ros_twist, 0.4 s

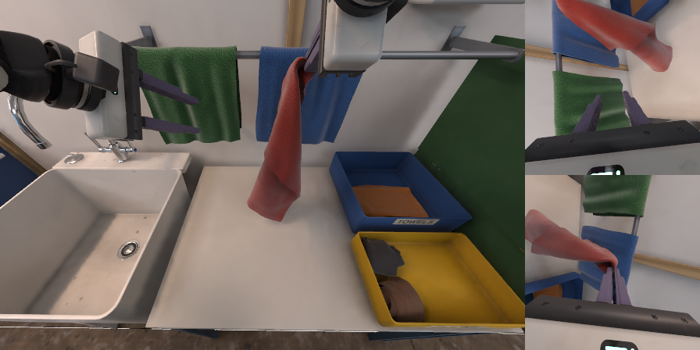R 513 -89 1281, 83 -1 -55, 55 0 83, 4. L 506 153 1182, 70 -41 -59, -64 0 -77, 50. Base. Head 0 45. Camera 152 0 1358, 71 0 -71, 0 -100 0

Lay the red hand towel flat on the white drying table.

right_twist: {linear: {x: -0.014, y: 0.017, z: 0.026}, angular: {x: 0.00, y: 0.00, z: 0.00}}
right_gripper: {position: 0.000}
left_twist: {linear: {x: -0.016, y: 0.024, z: -0.106}, angular: {x: -0.27, y: 0.13, z: -0.33}}
left_gripper: {position: 0.050}
cmd_vel: {linear: {x: 0.000, y: 0.000}, angular: {z: 0.000}}
head: {pan: 0.00, tilt: 0.00}
